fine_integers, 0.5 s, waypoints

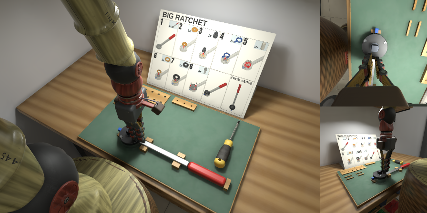R 323 35 65, 0 0 -100, 99 10 0, 7. Camera 18 -244 654, 56 35 -75, 47 -88 -6
32295,3501,6515,21026,23314,-48,741

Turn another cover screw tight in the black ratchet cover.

32052,3458,6478,25663,18102,-66,2234
